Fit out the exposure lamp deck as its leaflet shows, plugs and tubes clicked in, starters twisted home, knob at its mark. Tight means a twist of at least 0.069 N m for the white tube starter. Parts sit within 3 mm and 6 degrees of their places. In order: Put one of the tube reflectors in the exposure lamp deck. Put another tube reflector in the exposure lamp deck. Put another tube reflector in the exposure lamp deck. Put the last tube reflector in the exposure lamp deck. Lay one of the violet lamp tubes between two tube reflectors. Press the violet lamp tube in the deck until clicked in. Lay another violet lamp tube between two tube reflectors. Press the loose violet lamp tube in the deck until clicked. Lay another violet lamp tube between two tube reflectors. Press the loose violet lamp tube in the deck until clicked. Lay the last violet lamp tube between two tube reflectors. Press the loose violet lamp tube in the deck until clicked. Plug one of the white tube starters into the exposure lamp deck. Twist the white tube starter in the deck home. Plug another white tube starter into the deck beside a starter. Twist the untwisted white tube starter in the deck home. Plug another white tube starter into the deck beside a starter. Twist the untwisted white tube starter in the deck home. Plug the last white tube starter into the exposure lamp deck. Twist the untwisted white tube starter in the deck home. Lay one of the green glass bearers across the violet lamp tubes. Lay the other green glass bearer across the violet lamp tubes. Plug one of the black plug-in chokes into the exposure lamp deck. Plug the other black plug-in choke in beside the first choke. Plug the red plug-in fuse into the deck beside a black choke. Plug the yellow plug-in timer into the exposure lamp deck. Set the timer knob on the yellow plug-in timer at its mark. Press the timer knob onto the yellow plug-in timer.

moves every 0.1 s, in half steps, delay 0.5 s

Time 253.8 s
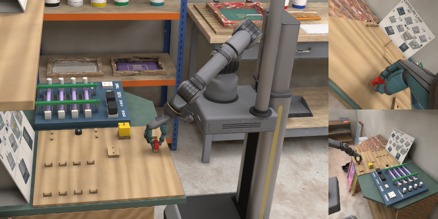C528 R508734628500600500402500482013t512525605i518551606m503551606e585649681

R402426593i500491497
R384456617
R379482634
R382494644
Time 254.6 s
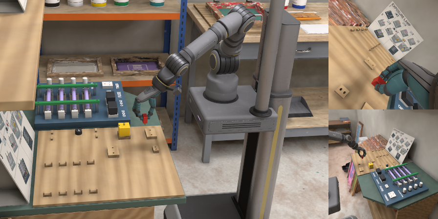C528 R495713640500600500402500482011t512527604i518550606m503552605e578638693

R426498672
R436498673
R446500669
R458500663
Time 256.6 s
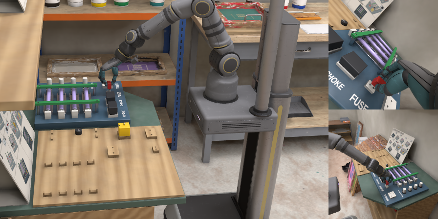C528 R458724726500600500402500482011t512527604i518550606m503552605e547634721

R497522501
R498520499
hold
R499506502
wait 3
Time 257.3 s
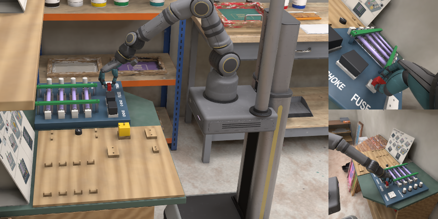C528 R457726726500600499401500485011t512527604i518550606m503552605e546634721

R500502500t501516495i499489496m501496498
R500506500t503529487i499480491m501491496
R500514500t506541475i498471484m501486493
R500522500t507541473i499470483m500485493
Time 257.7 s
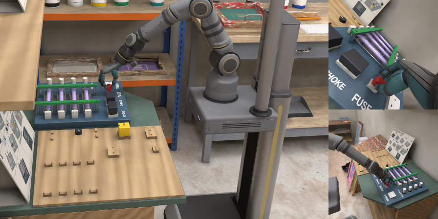C528 R457727726500600499401500485011t512527604i518550606m503552605e545635722

R500532500t507541473
R500536500
R500532500t507540474
R499526502t507539476i498472484m503487494
R497518501t507537477i498473485m503488494
R497510501t506536479i498474486m502488495
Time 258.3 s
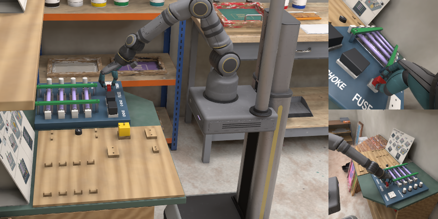C528 R457728726500600499401499485009t512529604i518550605m502551605e544635722

R498508499
Rt506538478i498473486
Ri498473485
hold
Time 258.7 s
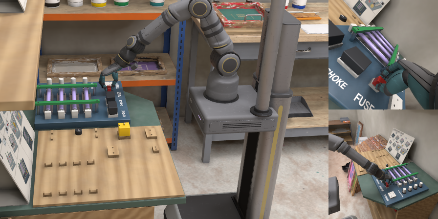C528 R458730726498600499401498485009t512528604i518550605m503551604e544635723

hold
R498502499t506536479i499474486
R498496499
R498494499
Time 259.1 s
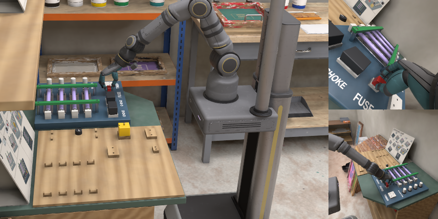C528 R457729726499600499401499485009t512528604i517550605m503551604e544635722

R498492499
hold
Rt505535480
hold
Rt505535481i499475487
hold
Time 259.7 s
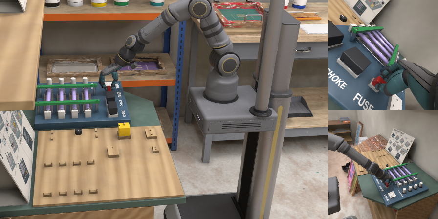C528 R457729726500600499401500485009t512528604i517550605m503551605e545635722

Rt505534482
Ri499476488m501489494
Rt505533482
Rt502518493i500488495m501494497
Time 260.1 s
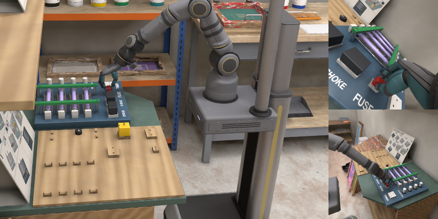C528 R457729726500600499401500485009t512528604i517550605m503551605e545635722

Rt500501500i501500500m500500501
R500482500t500499500i500501500m500501500
R501456498t500499500i499502500m500502500
R503438476t500499499m500502499
R508432440t500498500i500502500m500503500
R514446395t500494500i500507500m500506500
R520466360500498500500t501495500
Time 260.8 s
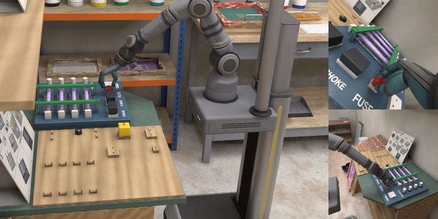C528 R457728725500600499401500485013t512525605i518551606m503552606e545635722

R527484337
R537496327500496500500
R543500327e538510426
R548500331500496500500
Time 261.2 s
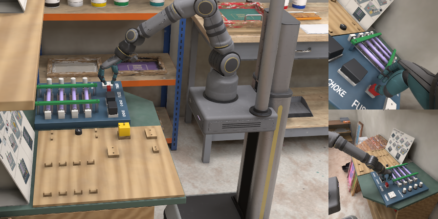C528 R458718718500600499401500485019t512523604i518554606m503555605e551632719

R552498340
R554498351
R553498370500498500500
R550498386
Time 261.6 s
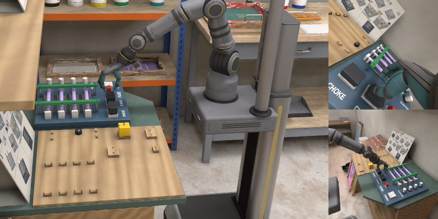C528 R463716691500600500401500483026t513520604i517559606m503559605e557633710

R544504405500498500500
R539514422
R528522444
R516532469
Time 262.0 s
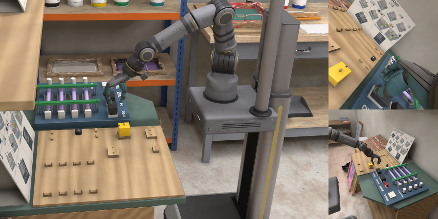C528 R472716667500600500402500482026t513520604i517559606m503559605e564636698

R506530487
hold
hold
hold
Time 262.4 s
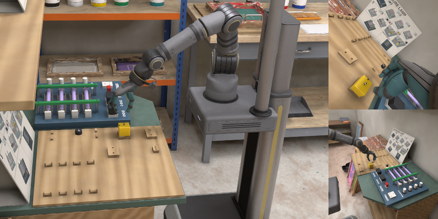C528 R478718653500600500402500481026t513520604i517559606m503559605e568639691

hold
hold
hold
hold
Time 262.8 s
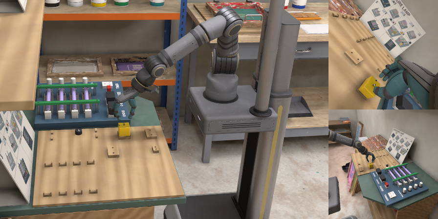C528 R479722651500600500402500481026t513520604i517559606m503559605e568641689

R497516501t500494500i500506499m501506500
R497532501500502500500t500489500i500511499m501511500
R497544501t500489500i500511500m500511500
R499544502
R499538502
R499530502
hold
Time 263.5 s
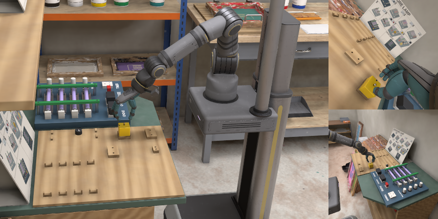C528 R479723651500600500402500481032t513517604i517562605m503562605e568641689

R499508502
hold
hold
hold
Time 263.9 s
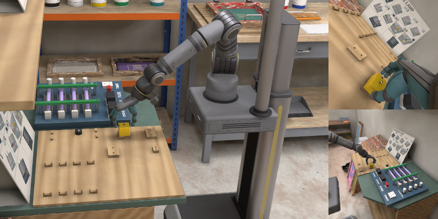C528 R479730651500600500402500482050t513508604i517571605m503571605e566644686

R497500501t500504500i500497500m500497500
R497502501t500510500i500492500m500492500
Rt500502500i500497500m500497500
Rt501511499i500494499m500497499
Rt502523495i500486497m500493498
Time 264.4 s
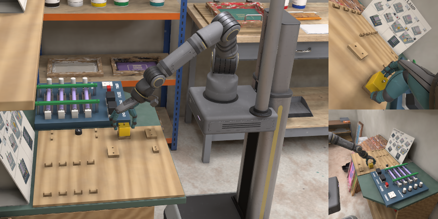C528 R479732651500600500402500482050t513508604i517571605m503571605e566644685

R499496502t503535488i500478494m501488497
R499476502t503535487i499477493m501488497
R499452504t503535486i499476493m500487497
R494420513
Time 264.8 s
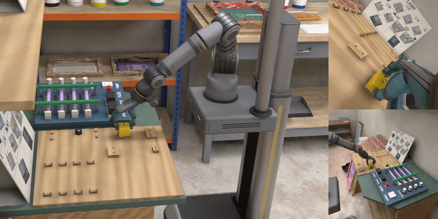C528 R479732651500600500402500482040t513513604i517566605m503566605e565644685

R487398529
R471398566
R455412605e490456574
R441442643e473462580
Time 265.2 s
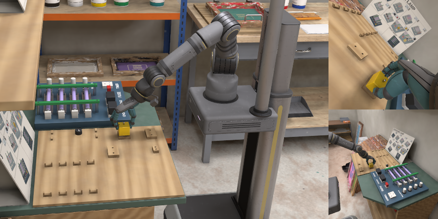C528 R479730651500600500402500482034t513518604i517564605m504564605e566644685

R437470665e464468581
R437488675e459476579
R441496678
R446498680
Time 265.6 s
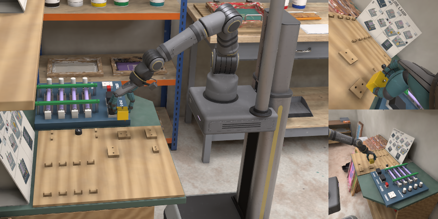C528 R476715656500600500402500482033t513518604i517564605m503564605e568639692

R452498682
R458500684
R463500681
R468500672
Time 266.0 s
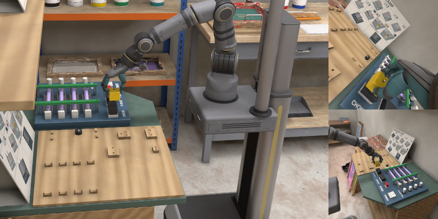C528 R465710686500600500402500482033t513518604i517564605m503564605e561632708

R474502659
R480510640
R486522621e452518519
R491538591
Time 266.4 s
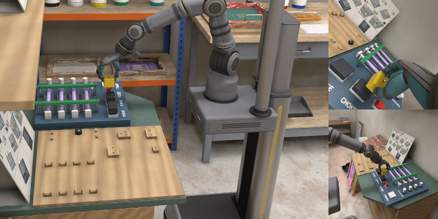C528 R458710714500600500402500482033t513518604i517564605m503564605e555631718

R493548565
R497552537
R499546518
R500532506
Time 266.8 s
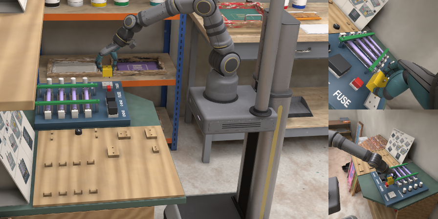C528 R455711736500600500402500482033t513518604i517564605m503564605e550633722

hold
hold
hold
hold
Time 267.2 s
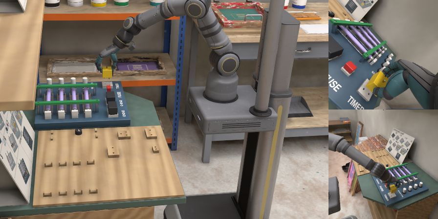C528 R454718746500600500402500482033t513518604i517564605m503564605e543636724

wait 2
R500510500
R502518501502498501500
R502522501
R500518500
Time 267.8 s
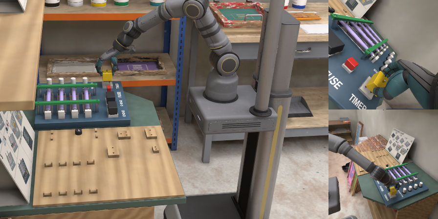C528 R454721747500600500402500482033t513518604i517564605m503564605e541637724

hold
R500506500
hold
hold
hold
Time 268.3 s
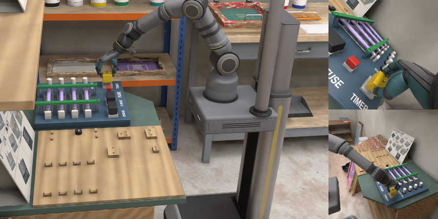C528 R454724747500600501402500481033t513518604i517564605m503564605e540637725

R499514502
R500524500
R500534500
R500540500
hold
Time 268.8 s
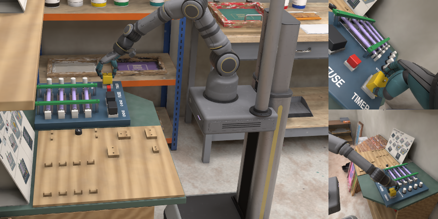C528 R454725746500600501402500481033t513518604i517564605m503564605e540638725

hold
R499518502
R500510500
R500508500
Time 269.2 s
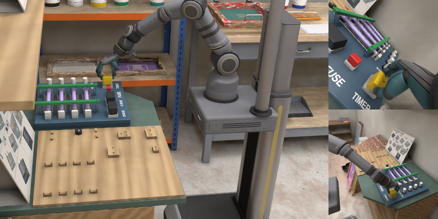C528 R454727746499600501402499481033t513518604i517564605m503564605e538638725

hold
hold
hold
R499504502
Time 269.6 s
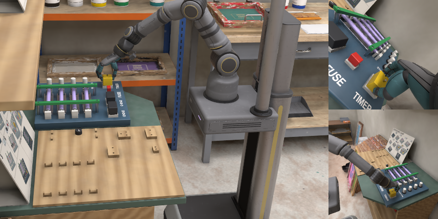C528 R454727746499600501402499481033t513518604i517564605m503564604e538638725

R499496502
R497492501
R497492501
R500492500
R500492500
hold
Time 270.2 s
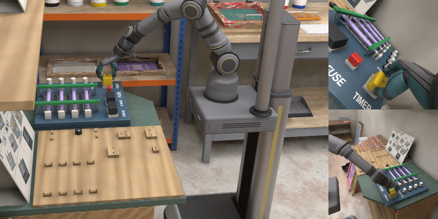C528 R454727746499600501402499481033t513518604i517564605m503564605e539638725

hold
R500494500t503528491i500482496m501490498
R499492502t501510498i500494499m500497499
R500470500t500499500i500501500m500501500
R499446496t500499500i500501500
R494434465500496500500t500499500i500502500m500502500
R488444429501492498500t500498500i500503500m500503500
R479464387499484497500t500493500i500505500m500505500
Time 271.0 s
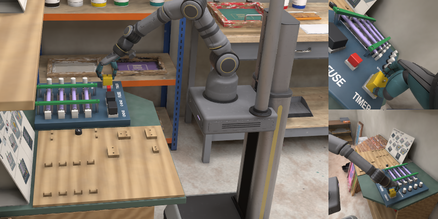C528 R454726746500600501402500481034t513517604i518564605m503564605e539638725

R475482358498480499500t500495500i500503500m500503500
R472494341498476499500i500501500m501501500e496510453
R470500332500474500500
R471500330500470500500
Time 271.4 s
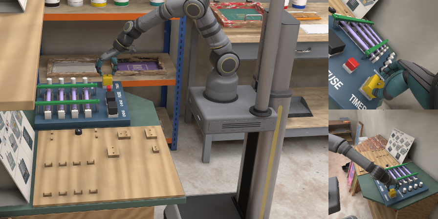C528 R454719744499600501402500480038t513515604i518566605m503566605e543636723

R471500330500470500500
R470500332498468499500
R470500332498470499500
R470500338497470501500
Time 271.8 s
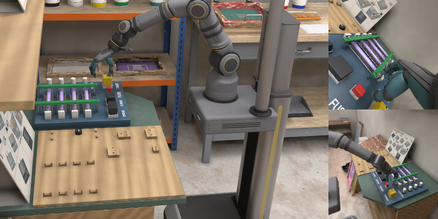C528 R450715725500600501404500471046t513510604i518569605m503569605e544636719

R473500343497474501500
R476504354497476501500
R476510369500480500500
R480522387500484500500e468564455
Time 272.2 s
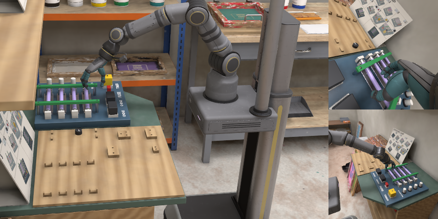C528 R445715698500600501410501456046t513510604i518569605m504569605e540640710

R483534407500488500500e471564460
R489546434497492501500e478552470
R492554458497494501500
R496552480
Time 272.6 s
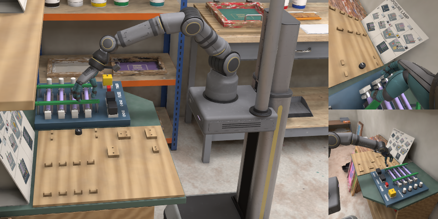C528 R441716672500600500418500443046t513510604i518569605m504569605e535648702

R498544493
R500528500
R499514502
hold
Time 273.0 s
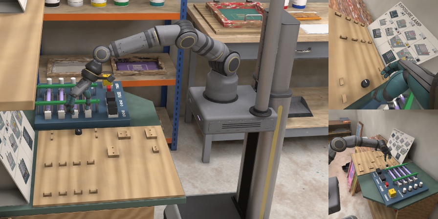C528 R438721654500600501423501436046t513510604i518569605m504569605e529659695

hold
hold
hold
hold
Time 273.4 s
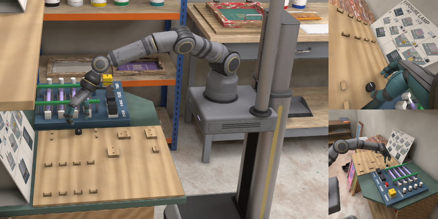C528 R437728652500600500424500435046t513510604i518569605m504569605e528662694

R500514500t500505500i500495500m500495500
R500530500
R500544500t500501500i500499500m499500500
R499546502t500510499i500494499m500497499
R499538502t500501500i500498500m500498500
R499530502t500511498i500493499m500495499
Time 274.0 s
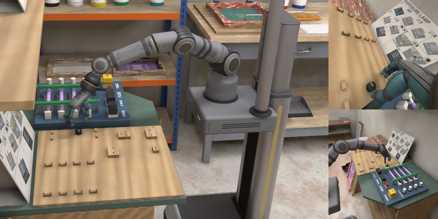C528 R437729652500600500424500435044t513511604i518568605m504568605e528662694

R499518502t500497500i500501500m500499500
hold
Ri500503501
hold
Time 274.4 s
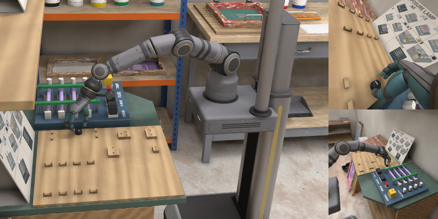C528 R437736652500600500424500435032t513518604i518562605m504564605e526665694

hold
R501500503t500505501i500495500m500495501
R499502502t500510501m500491501
Rt500505500i500494500m500495500
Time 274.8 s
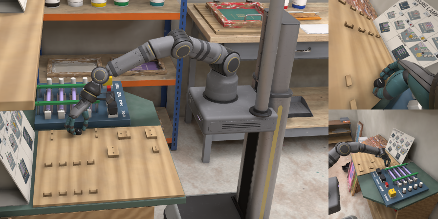C528 R437738652500600500424500435033t513517604i518562605m503563605e526665694

Rt500505500i500495500m500495500
Rt500502499i500499499m500498499
R502496501t500506499i500498499m500497499
R501478503t500507498i500498499
R501452503500504500500
